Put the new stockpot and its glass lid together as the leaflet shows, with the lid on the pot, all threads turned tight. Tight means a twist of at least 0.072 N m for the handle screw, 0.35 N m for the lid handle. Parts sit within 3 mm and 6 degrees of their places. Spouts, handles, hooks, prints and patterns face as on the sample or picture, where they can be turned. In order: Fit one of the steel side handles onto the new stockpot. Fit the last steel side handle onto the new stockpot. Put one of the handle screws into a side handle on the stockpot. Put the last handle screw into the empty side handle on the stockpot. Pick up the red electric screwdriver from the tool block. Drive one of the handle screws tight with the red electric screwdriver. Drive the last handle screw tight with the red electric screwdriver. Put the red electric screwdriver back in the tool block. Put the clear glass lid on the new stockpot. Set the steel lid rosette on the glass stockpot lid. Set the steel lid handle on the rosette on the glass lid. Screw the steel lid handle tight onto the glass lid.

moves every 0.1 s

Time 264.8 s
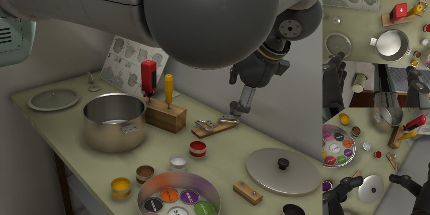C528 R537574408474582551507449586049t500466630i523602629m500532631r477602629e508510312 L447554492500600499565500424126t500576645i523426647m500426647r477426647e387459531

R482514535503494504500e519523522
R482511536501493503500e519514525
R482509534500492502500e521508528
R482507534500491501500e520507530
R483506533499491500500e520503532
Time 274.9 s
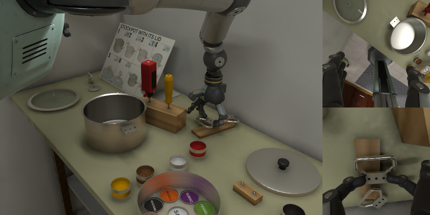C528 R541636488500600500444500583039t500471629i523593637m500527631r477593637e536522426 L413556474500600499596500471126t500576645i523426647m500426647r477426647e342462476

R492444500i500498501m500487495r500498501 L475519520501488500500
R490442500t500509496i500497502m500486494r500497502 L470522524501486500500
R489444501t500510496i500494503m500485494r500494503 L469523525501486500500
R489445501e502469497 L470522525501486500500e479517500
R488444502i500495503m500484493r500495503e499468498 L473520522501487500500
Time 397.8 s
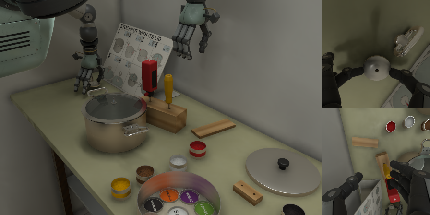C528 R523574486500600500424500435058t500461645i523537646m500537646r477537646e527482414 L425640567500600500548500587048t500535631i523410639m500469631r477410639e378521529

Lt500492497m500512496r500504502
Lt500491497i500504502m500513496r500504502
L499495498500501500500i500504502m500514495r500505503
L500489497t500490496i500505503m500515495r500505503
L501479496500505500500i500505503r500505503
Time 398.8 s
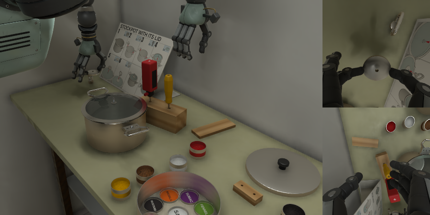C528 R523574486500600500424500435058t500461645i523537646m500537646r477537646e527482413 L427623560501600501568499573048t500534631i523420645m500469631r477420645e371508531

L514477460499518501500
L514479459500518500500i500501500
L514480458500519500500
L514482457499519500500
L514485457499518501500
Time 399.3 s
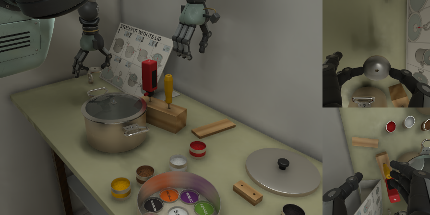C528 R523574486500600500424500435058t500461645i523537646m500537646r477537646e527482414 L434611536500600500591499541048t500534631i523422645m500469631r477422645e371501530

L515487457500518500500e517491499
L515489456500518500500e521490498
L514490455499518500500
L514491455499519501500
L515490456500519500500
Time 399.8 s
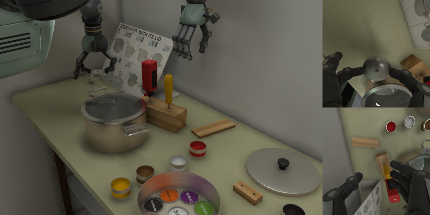C528 R523574486500600500424500435058t500461645i523537646m500537646r477537646e527482414 L442605513500600500600500508048t500534631i523422645m500469631r477422645e381496529

L516490455500519500500
L515491455499518500500
L515491455499518500500
L514491455500518500500e536492489
L514491455500519500500
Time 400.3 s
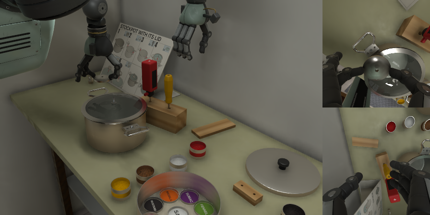C528 R523574486500600500424500435058t500461645i523537646m500537646r477537646e527482414 L450600489500600500596500473048t500534631i523422645m500469631r477422645e398493525

L514492455500519500500
L514495457499518500500
L512499462499516500500
L509502470500512500500
L506504480500508500500
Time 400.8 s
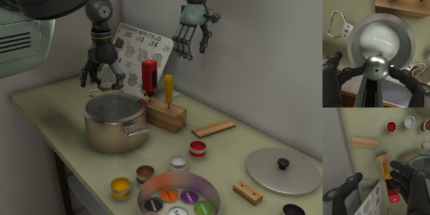C528 R523574485500600500424500435058t500461645i523537646m500537646r477537646e527482414 L457599468500600500583500445048t500534631i523422645m500469631r477422645e416492517

L503504489500505500500
hold
hold
hold
L499499499
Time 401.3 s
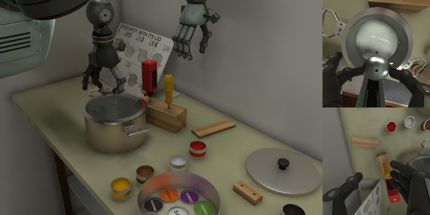C528 R523574486500600500424500435058t500461645i523537646m500537646r477537646e527482414 L458600465500600500581500441048t500534631i523422645m500469631r477422645e419493516

L500500500
L501503503500500499500
L503506507500500498500
L505509510500500498500
L505511510501500498500
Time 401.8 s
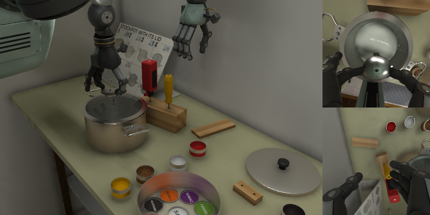C528 R523574485500600500424500435058t500461645i523537646m500537646r477537646e527482414 L459603468502600500581498441048t500534631i523422645m500469631r477422645e417495517

L503512507501500498500
L501509503
hold
L499500499
hold
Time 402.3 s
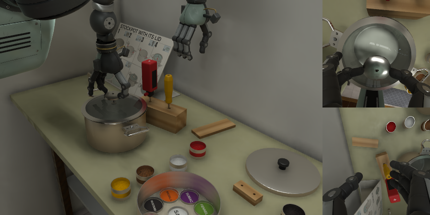C528 R523574486500600500424500435058t500461645i523537646m500537646r477537646e527482414 L460606470504600501581497441048t500534631i523422645m500469631r477422645e417497518

hold
hold
hold
L499500500
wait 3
L499500499
L500501498
L500503498
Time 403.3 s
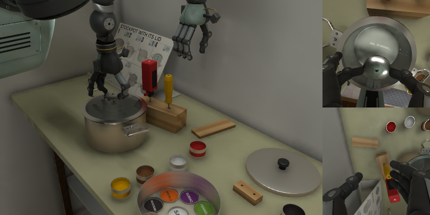C528 R523574486500600500424500435058t500461645i523537646m500537646r477537646e527482414 L460607470504600501581497441048t500534631i523422645m500469631r477422645e417498518

L499505499t500489495m500514496
L499505499e501502500
L499504499e502501499
L499505499
L499506499
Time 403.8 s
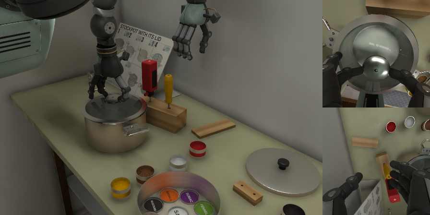C528 R523574486500600500424500435058t500461645i523537646m500537646r477537646e527482414 L460610470504600501581497441048t500533630i523422645m500468632r477422645e418499517

L499505500
L499503500t500491496m500516494
L499502499
hold
hold
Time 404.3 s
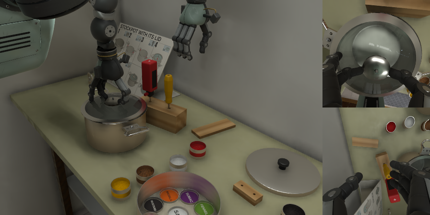C528 R523574486500600500424500435058t500461645i523537646m500537646r477537646e527482414 L460612470504600501581498441048t500534630i523422645m500468632r477422644e419500517

L499499499t500493497m500512496
Lt500498499m500504499
L499498500t500500501m500500501
L499497499t500501501m500499501
L500497499t500502502m500498502
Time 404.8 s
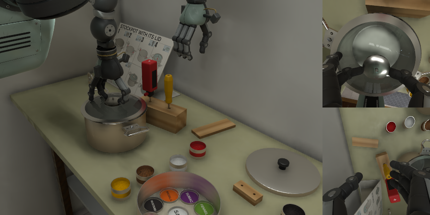C528 R523574486500600500424500435058t500461645i523537646m500537646r477537646e527482414 L460611470504600501581497441049t500534631i523422645m500468633r477422644e418500517

L500496499t500504505i500492496m500496505r500492496
L499492499t500506507i500486493m500494507r500487493
L499487499t500505506i500486492r500482490
L499485500i500484490m500497503r500487492
L499486499i500488491r500490493
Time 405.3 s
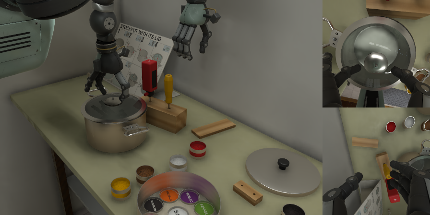C528 R523574486500600500424500435058t500461645i523537646m500537646r477537646e527482414 L460606470504600501581497441062t500541639i523404635m500461640r477405635e417497517

L499491499i500491493r500492494
hold
Li500496496
Lr500499499
Li500497497
Lt500505503i500501500m500495503r500504503
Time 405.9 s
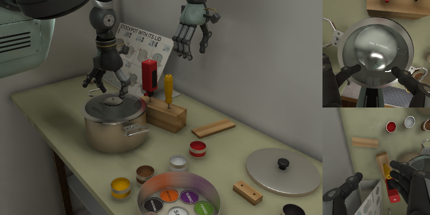C528 R523574486500600500424500435058t500461645i523537646m500537646r477537646e527482414 L460604470504600501581497441062t500541638i523401632m500461640r477398630e417495517

Lt500517507i500507505m500484507r500512509
Lt500526508i500517511m500475507r500522514
Lt500527505i500521511m500476505r500524514
Lm500480501
Lt500509500m500489499
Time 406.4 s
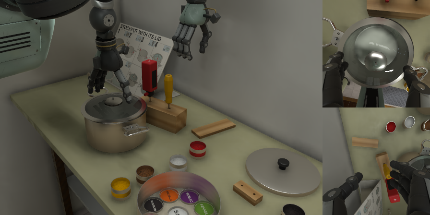C528 R523574486500600500424500435058t500461645i523537646m500537646r477537646e527482414 L460605470504600501581497441120t500569646i523424647m500431648r477422645e417495517

Lt500506499i500502500
hold
L499498499t500501499i500502500m500501500r500503500
L499495501500496500500t500496499i500505500m500505500r500506500
L498491504500491500500t500492499i500508500m500508500r500509500
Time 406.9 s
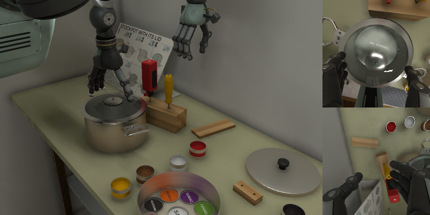C528 R523574486500600500424500435058t500461645i523537646m500537646r477537646e527482414 L460603471504600501583498444124t500571646i523430647m500430647r477430647e416495518

L496487508500484500500t500490499i500510500m500510500r500510500
L494485512500477500500t500490500i500511500m500510500r500510500
L491489520500471500500t500492500i500511500m500511500r500510500e480496510
L488496527500469500500t500494500i500511500m500511500r500511500e474499513
L486502531500468500500t500494500i500511500m500511500r500511500e474503512
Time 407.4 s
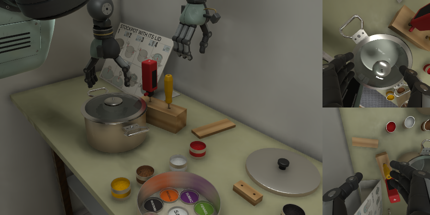C528 R523574485500600500424500435058t500461645i523537646m500537646r477537646e527482414 L456599481503600502599498490096t500559646i523446647m500446647r477446647e407493522

L486505532500467500500t500494500i500511500m500511500r500511500e475506511
L487505531500467500500t500493500i500511500m500511500r500511500
L487506531500467500500t500492500i500511500m500511500r500511500
L486506531500468500500t500491500i500512500m500511500r500512500
L486506530500468500500t500490500i500512500m500512500r500512500
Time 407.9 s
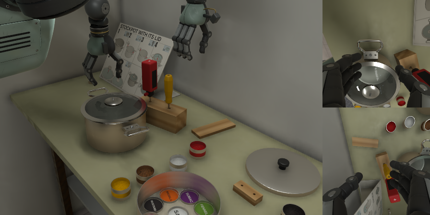C528 R523574486500600500424500435058t500461645i523537646m500537646r477537646e527482414 L450602497501600502590498545073t500551646i523460647m500460647r477460647e393497528

L487506530500467500500t500490500i500512500m500512500r500512500
L487506531501467500500t500490500i500512500m500512500r500512500e479505505
L487505531501468499500t500491500i500512500m500512500r500512500e481504503
L488505530500468499500t500490500i500506500m500506500r500506500
L487506530500467500500t500489500i500505500m500505500r500505500
